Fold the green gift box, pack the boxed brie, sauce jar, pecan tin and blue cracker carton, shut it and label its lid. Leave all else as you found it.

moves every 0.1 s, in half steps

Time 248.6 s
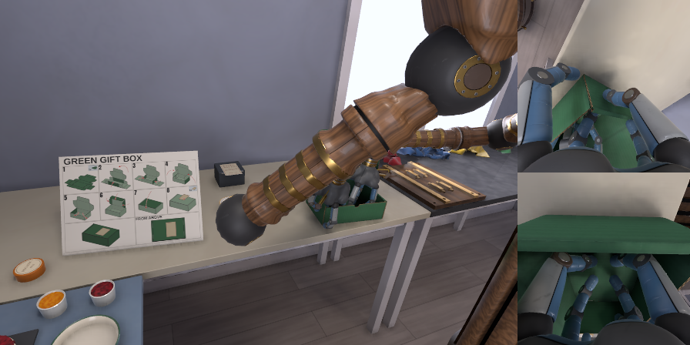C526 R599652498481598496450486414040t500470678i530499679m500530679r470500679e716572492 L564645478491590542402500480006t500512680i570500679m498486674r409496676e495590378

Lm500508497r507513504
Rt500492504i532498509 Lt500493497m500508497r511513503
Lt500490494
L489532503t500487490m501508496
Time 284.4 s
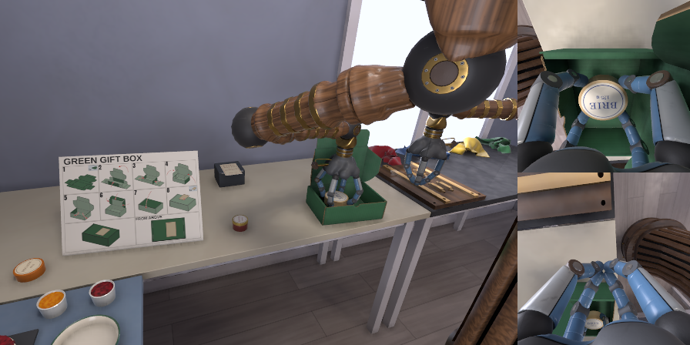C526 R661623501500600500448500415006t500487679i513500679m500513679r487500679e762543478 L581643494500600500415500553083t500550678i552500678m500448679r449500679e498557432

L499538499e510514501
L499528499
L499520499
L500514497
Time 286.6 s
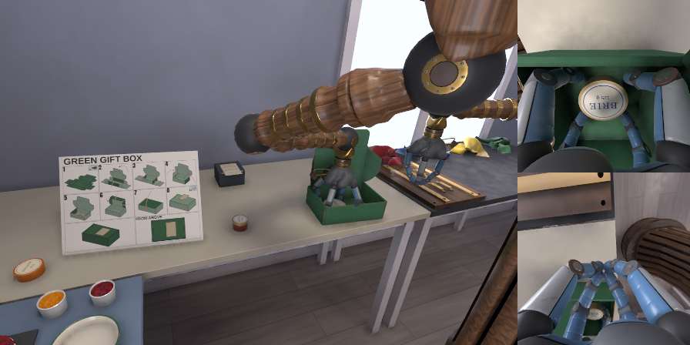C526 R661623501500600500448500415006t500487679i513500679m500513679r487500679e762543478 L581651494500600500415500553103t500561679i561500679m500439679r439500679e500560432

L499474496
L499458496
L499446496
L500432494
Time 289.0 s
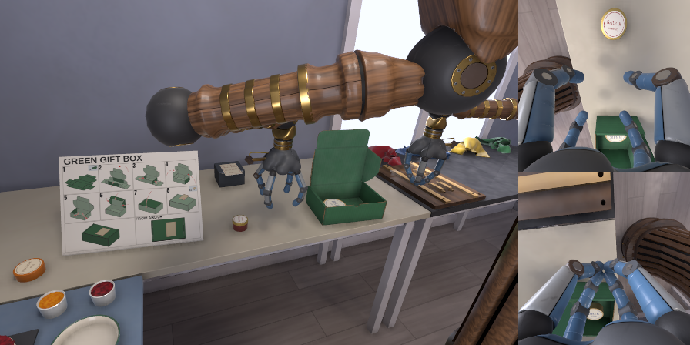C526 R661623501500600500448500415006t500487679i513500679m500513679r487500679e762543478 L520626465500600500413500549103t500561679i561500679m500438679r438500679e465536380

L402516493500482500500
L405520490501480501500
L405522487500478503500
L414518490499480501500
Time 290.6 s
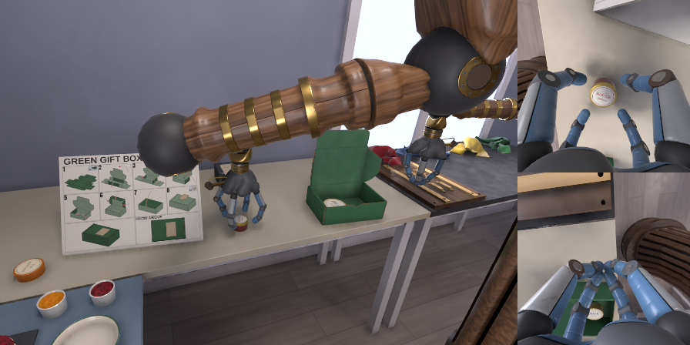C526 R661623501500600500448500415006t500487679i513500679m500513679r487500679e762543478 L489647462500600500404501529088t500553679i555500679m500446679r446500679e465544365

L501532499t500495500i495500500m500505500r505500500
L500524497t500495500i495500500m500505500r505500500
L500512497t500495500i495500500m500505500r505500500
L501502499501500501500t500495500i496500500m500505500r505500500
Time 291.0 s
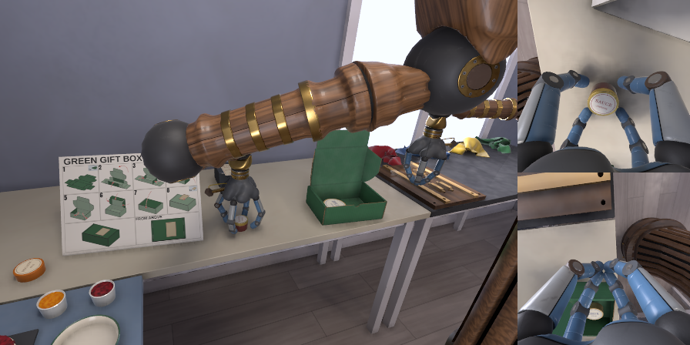C526 R661623501500600500448500415006t500487679i513500679m500513679r487500679e762543478 L489652462500600500404500529076t500547679i549500679m500452679r452500679e467548366

Lt500495500i496500500m500505500r505500500
Lt500495500i496500500m500505500r505500500
Lt500495500i496500500m500505500r505500500
Lt500495500i496500500m500505500r505500500
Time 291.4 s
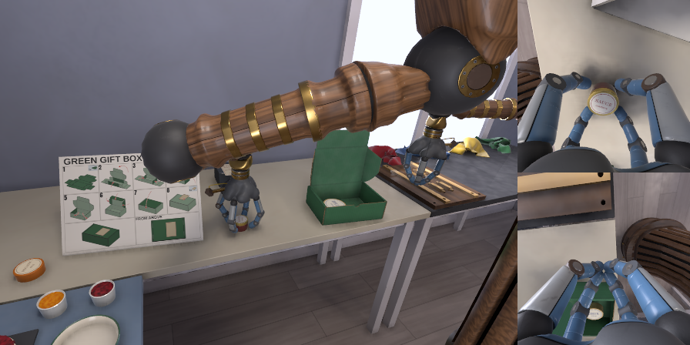C526 R661623501500600500448500415006t500487679i513500679m500513679r487500679e762543478 L489651462500600500404500529064t500541679i544500679m500457679r457500679e467548366

Lt500495500i496500500m500505500r505500500
Lt500495500i496500500m500505500r505500500
Lt500495500i496500500m500505500r505500500
Lt500495500i496500500m500506500r505500500
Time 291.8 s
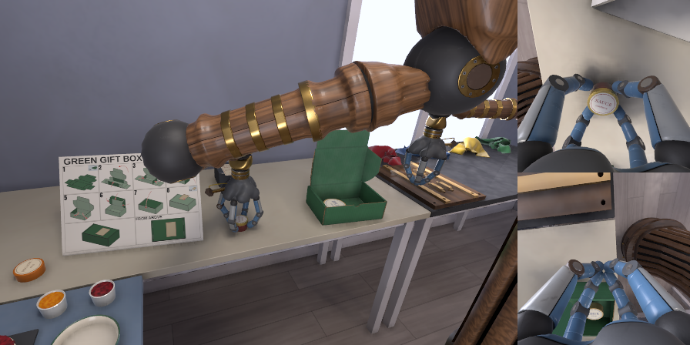C526 R661623501500600500448500415006t500487679i513500679m500513679r487500679e762543478 L489651462500600500404500529052t500535679i540500679m500463679r463500679e467548366

Lt500495500i496500500m500506500r505500500
Lt500501500i496500500m500500499r505500500
L501498499t500501500i496500500m500500499r501500500
L501490499i496500500
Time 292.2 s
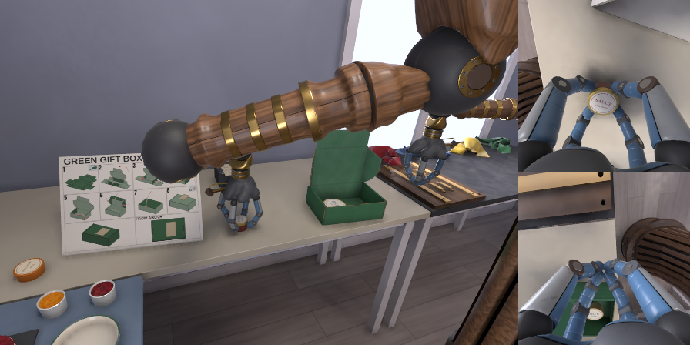C526 R661623501500600500448500415006t500487679i513500679m500513679r487500679e762543478 L489651462500600500404500529052t500535679i536500679m500463679r465500680e467548366

L503476500t500498499i499500499m500503499r503500498e494482506
L503450500t500493497i492500496m500510496r511500495
L510430499t500488495i484500493m500518493r519500492
L544434502499508499500t500486494i480500491m500522491r522500490
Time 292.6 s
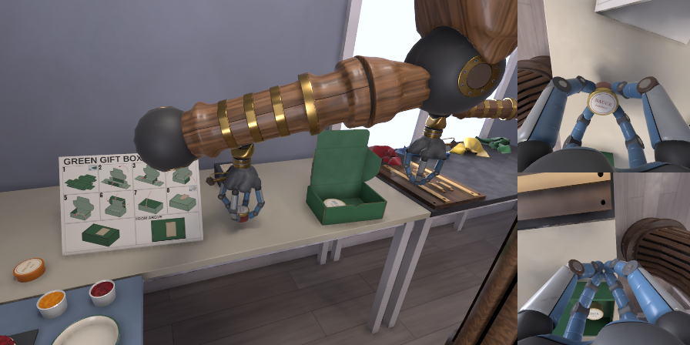C526 R661623501500600500448500415006t500487679i513500679m500513679r487500679e762543478 L491640463500600501404499529047t500532678i534501678m500465678r467500678e465542365

L578448504500518500500
L593458506500520500500m499520491
L595458507499520499500i481499492
L595458507499522499500e503486557
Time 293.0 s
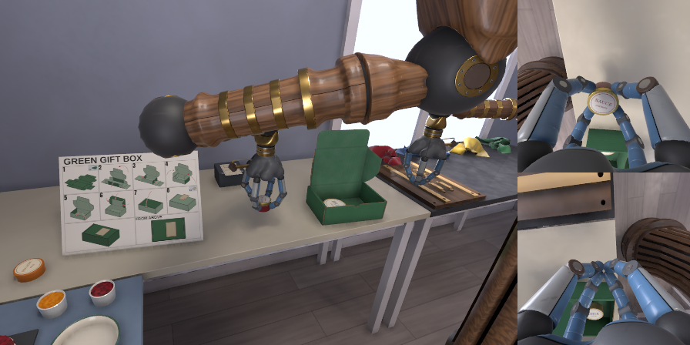C526 R661623501500600500448500415006t500487679i513500679m500513679r487500679e762543478 L512630464500600500410500544047t500532678i534501678m500466678r468501678e464539372

L595460507500520500500m500520491e504484561
L598470504500514500500
L599484503499508499500
L596494503
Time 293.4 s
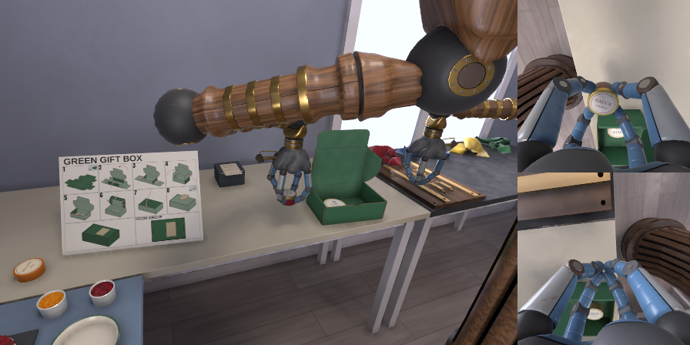C526 R661623501500600500448500415006t500487679i513500679m500513679r487500679e762543478 L533625466499600500415499552047t500532678i534500678m500466678r468501678e466538385

L592496504
L588496506
L585498509
L581498510
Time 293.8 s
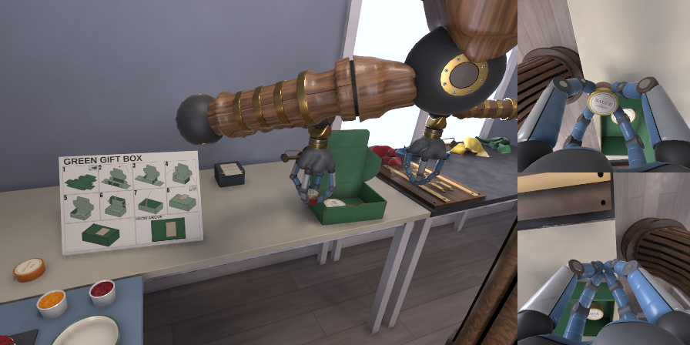C526 R661623501500600500448500415006t500487679i513500679m500513679r487500679e762543478 L553625468499600500415499552047t500532678i534500678m500466678r468501678e472543400

L578496513
L576496517e538512569
L575498521
L573498526
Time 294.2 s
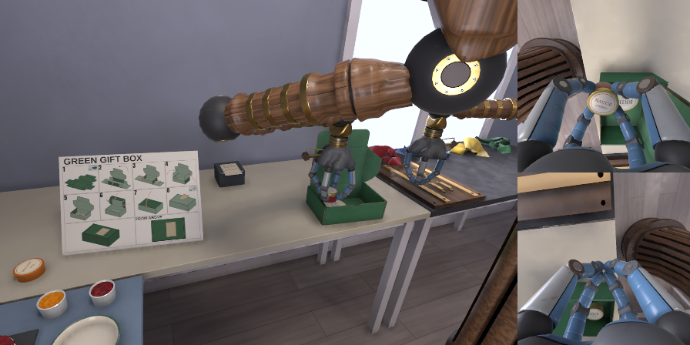C526 R661623501500600500448500415006t500487679i513500679m500513679r487500679e762543478 L570624473499600500415500552047t500532678i534500678m500466678r468501678e481546416

L572500527
L571502531
L566502538
L565504543
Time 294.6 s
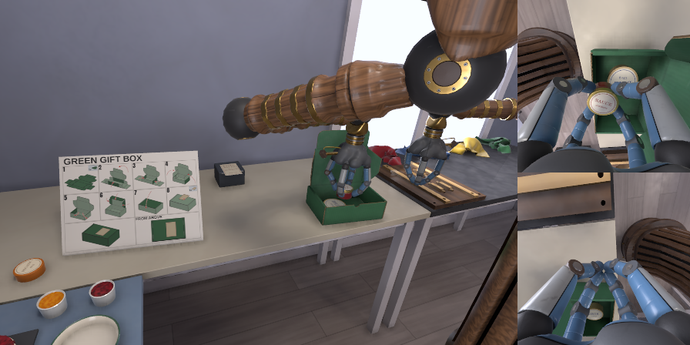C526 R661623501500600500448500415006t500487679i513500679m500513679r487500679e762543478 L585625481499600499415500552047t500532678i534500678m500466678r468501678e493550430

L566506547e559504560
L565506551e561500558
L561506552
L548506543
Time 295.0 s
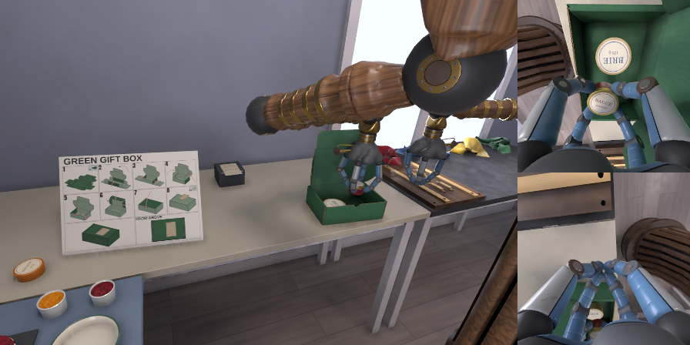C526 R661623501500600500448500415006t500487679i513500679m500513679r487500679e762543478 L600627493499600499415500552047t500532678i534500678m500466678r468501678e507551444

L530506530t500487494i482500492r521498491
L511500514
L501498501
hold
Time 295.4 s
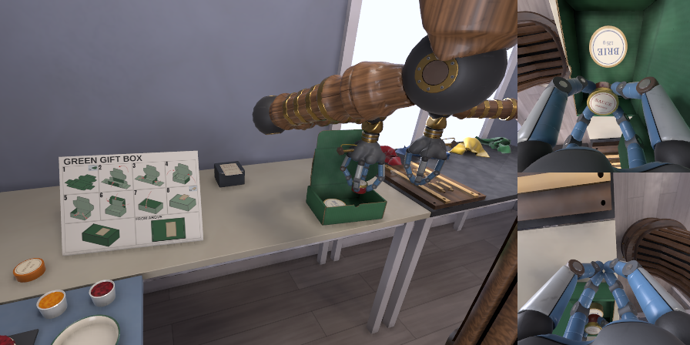C526 R661623501500600500448500415006t500487679i513500679m500513679r487500679e762543478 L603628496500600500415500552047t500532678i534501678m501466678r468500679e511551447

L497498497501500499500
L499500499
L499516501
L496536504
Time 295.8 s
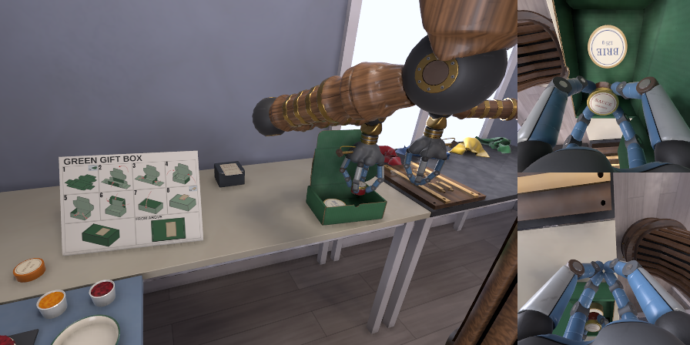C526 R661623501500600500448500415006t500487679i513500679m500513679r487500679e762543478 L602631497500600500415500552047t500532678i534501678m501466678r468500679e511552446

L497550506
L496558507e511520497
L496556504
L497546500
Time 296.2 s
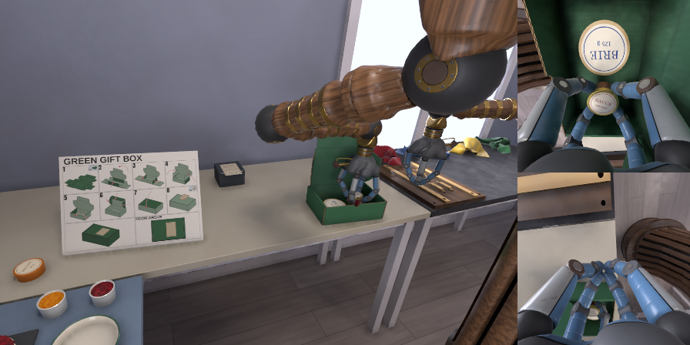C526 R661623501500600500448500415006t500487679i513500679m500513679r487500679e762543478 L602644498500600499415500552047t500532678i534501678m501466678r468500679e513557445

L499536499503502500500
L499526499
L500520497
L500514497
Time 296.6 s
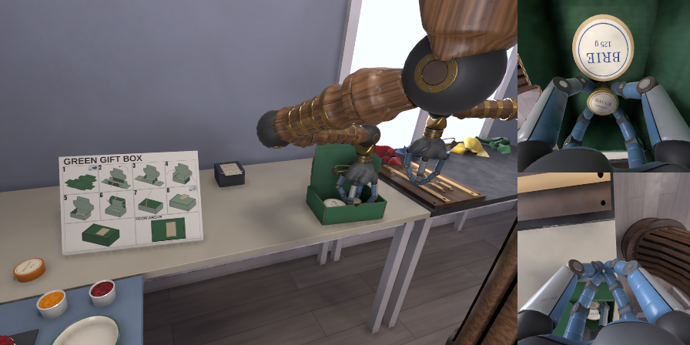C526 R661623501500600500448500415006t500487679i513500679m500513679r487500679e762543478 L602650499500600500415500553047t500532678i534501678m501466678r468500679e515560444

L500506497
hold
hold
Li482499492m499521490r521500490
hold
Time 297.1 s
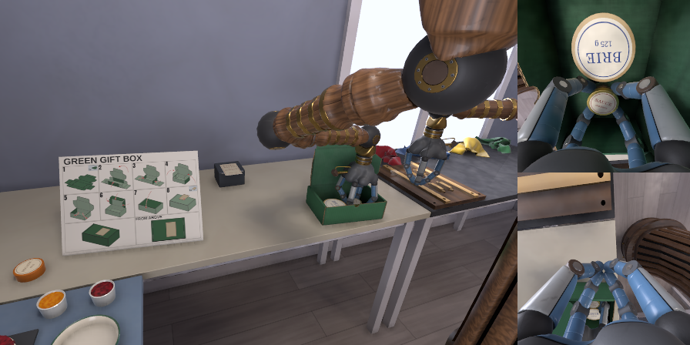C526 R661623501500600500448500415006t500487679i513500679m500513679r487500679e762543478 L602650499500600501415500553047t500532678i534501678m500466678r468500679e515561444

L497498497
hold
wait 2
Lt500493498i491499497m500511496r511500496
Lt500500501i499500500m500501500r501500500
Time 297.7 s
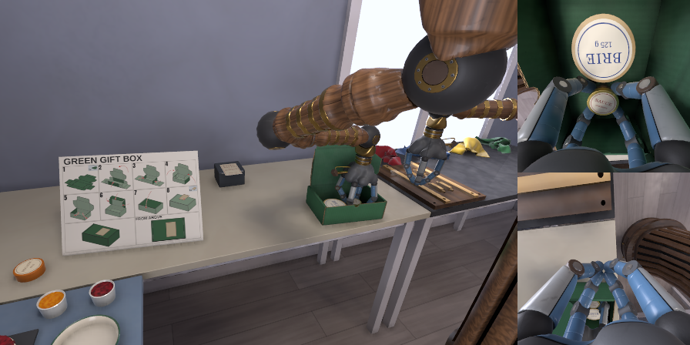C526 R661623501500600500448500415006t500487679i513500679m500513679r487500679e762543478 L602651498500600501415500553047t500532678i534501678m500466678r468501679e515561444

Lt500501500i501500500m500499500r499500500
Lt500501499i501500499m500499499r499500499
Lt500502499i502500499m500498499r499500499
Lt500502500i502500500m500498500r498500500
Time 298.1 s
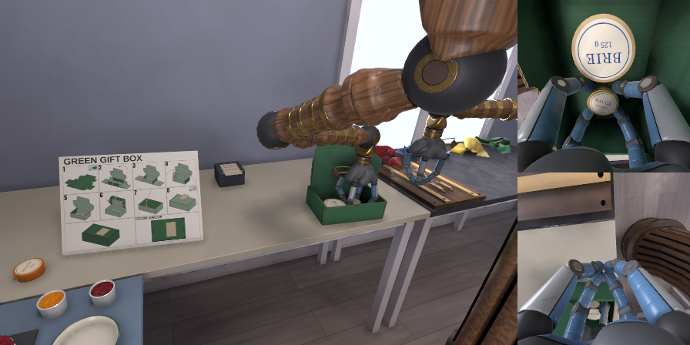C526 R661623501500600500448500415006t500487679i513500679m500513679r487500679e762543478 L602650498500600501415500553053t500535678i537501678m500463678r465501679e515561444

Lt500509500i509500500m500491500r489500500
Lt500514500i515500500m500487500r484500499
Lt500518500i518500501m500483500r482499500
Lt500518500i519499501m500482500r482499500
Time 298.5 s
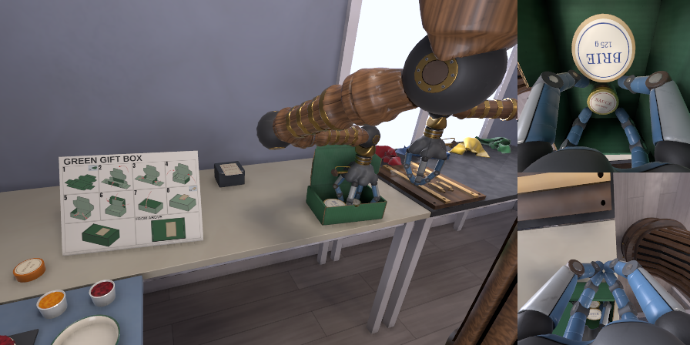C526 R661623501500600500448500415006t500487679i513500679m500513679r487500679e762543478 L602650498500600501415500553084t500552679i552501679m500449679r449500679e515561444

Lt500518500i519499500m500481500r482500500
Lt500516500i517500500m500483500r483500500
Li510500500
hold
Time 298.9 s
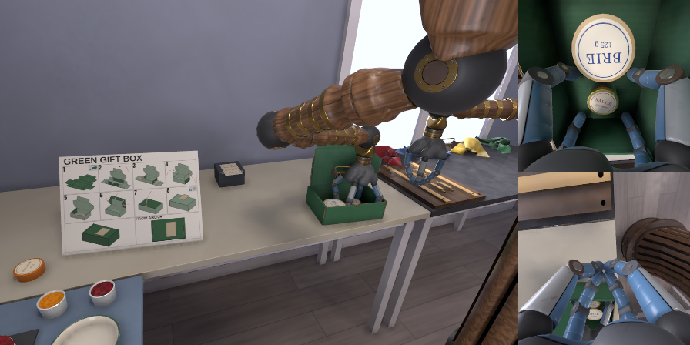C526 R661623501500600500448500415006t500487679i513500679m500513679r487500679e762543478 L602650498500600501415500553120t500570679i570500679m500430679r431500679e515561444

hold
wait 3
L497488497
L497472497
L499456496
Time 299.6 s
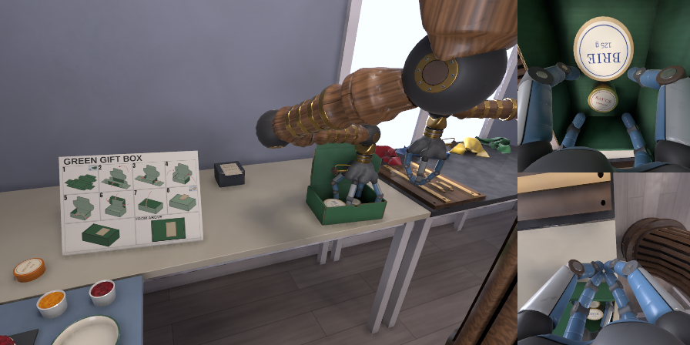C526 R661623501500600500448500415006t500487679i513500679m500513679r487500679e762543478 L602648498500600501415500553122t500570679i570500679m500429679r430500679e514560444

L500444494
L499430490497500500500e490466513
L497416483e486458511
L485428467
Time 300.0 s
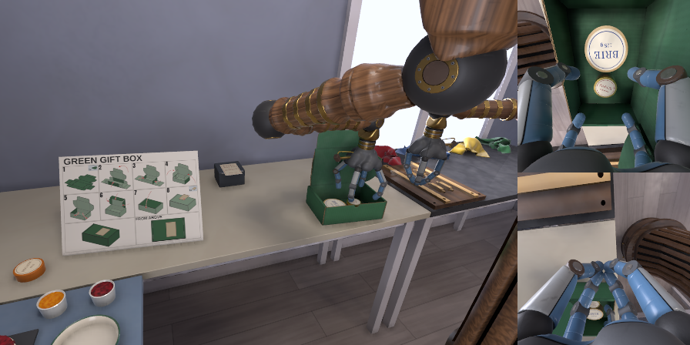C526 R661623501500600500448500415006t500487679i513500679m500513679r487500679e762543478 L602632496500600500415500553122t500570679i570500679m500429679r430500679e511553445

L466464449500500500500
L452492438
L442498436
L437498439
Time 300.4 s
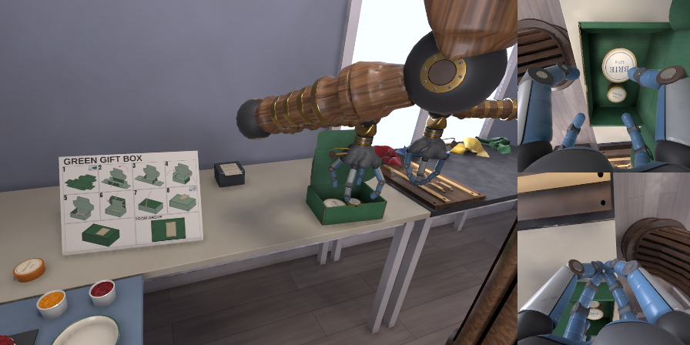C526 R661623501500600500448500415006t500487679i513500679m500513679r487500679e762543478 L592627484500600501415500553122t500570679i570500679m500429679r429500679e499552436

L437498442e444490446
L435498446
L431498450
L424496455
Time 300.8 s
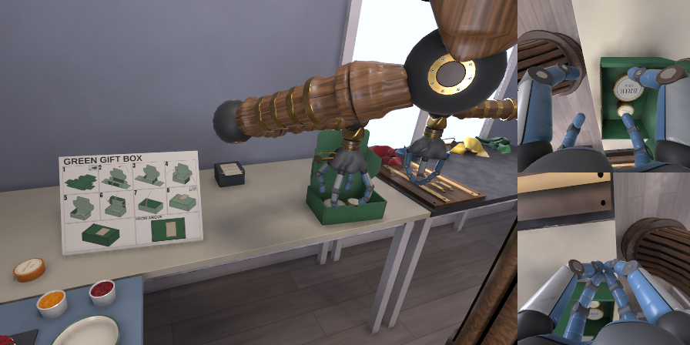C526 R661623501500600500448500415006t500487679i513500679m500513679r487500679e762543478 L577627473500600501415500553122t500570679i570500679m500429679r429500679e486550422

L418496457
L415498463
L415496471
L415496480
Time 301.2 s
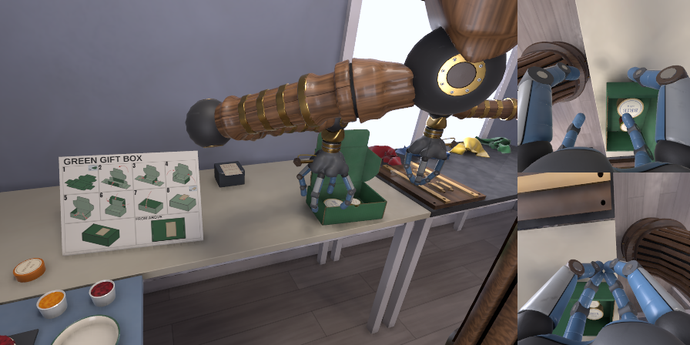C526 R661623501500600500448500415006t500487679i513500679m500513679r487500679e762543478 L559626465500600501415500553122t500570679i570500679m500429679r429500679e474546404

L412496488
L414496501
L421496511e480470463
L424496525
